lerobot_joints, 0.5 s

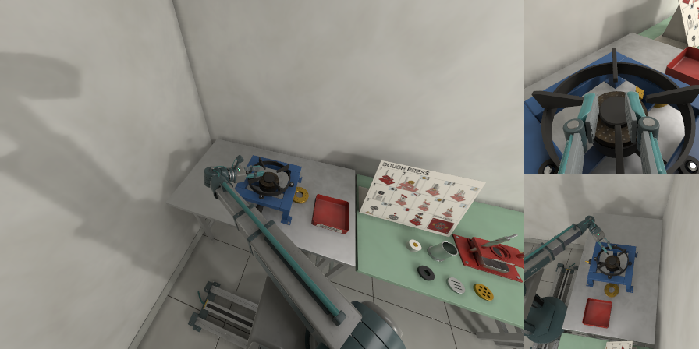R joints -57 83 73 130 -71 -99 -80, 563 398 198, 68 -67 -30, -71 -71 0, 28. Torso joints 631. Base. Camera 28 195 837, 62 21 -76, 33 -95 0
{"j1.pos": -56.9, "j2.pos": 83.5, "j3.pos": 72.8, "j4.pos": 129.7, "j5.pos": -71.3, "j6.pos": -99.2, "j7.pos": -80.1, "grip.pos": 29, "t1.pos": 630.7, "forward.pos": 0.0, "left.pos": 0.0, "turn_left.pos": 0.0}

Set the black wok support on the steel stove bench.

{"j1.pos": -56.3, "j2.pos": 77.7, "j3.pos": 74.8, "j4.pos": 130.7, "j5.pos": -71.9, "j6.pos": -97.2, "j7.pos": -75.1, "grip.pos": 29, "t1.pos": 630.7, "forward.pos": 0.0, "left.pos": 0.0, "turn_left.pos": 0.0}
